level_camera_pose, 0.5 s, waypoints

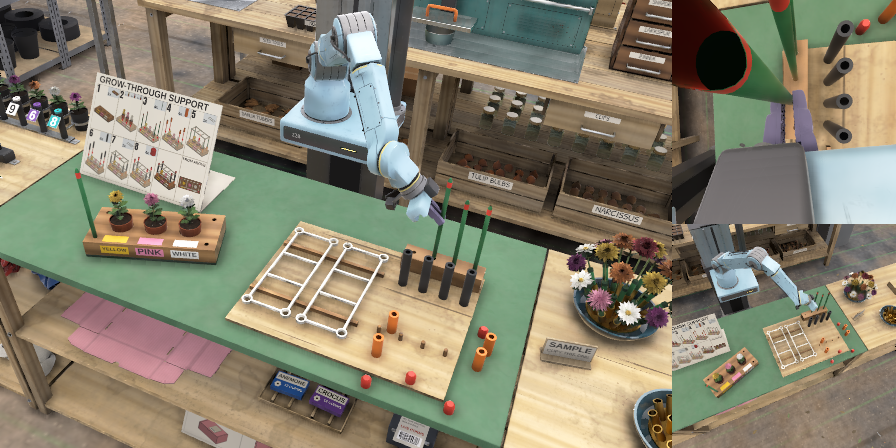R 297 881 1144, 70 68 -19, -26 0 -97, 9. Base. Camera 1064, 3 63 78, 100 -5 0
R574720536570568481474500403009 B500500500

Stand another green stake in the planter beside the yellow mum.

R574714536570568481474500403000
